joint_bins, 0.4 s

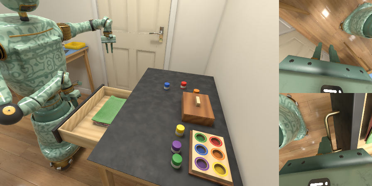R joints 56 27 -83 124 79 -124 41, 360 -71 720, 19 0 -98, 98 2 19, 0. L joints 96 88 -72 127 139 -123 23, 374 395 949, -1 0 -100, -86 -51 0, 24. Torso joints 229. Base. Camera 954 -588 1298, -26 79 -56, 95 31 1

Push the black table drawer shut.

131 128 134 116 117 140 109 0 128 128 128 128 128 128 128 56 128 128 128 128
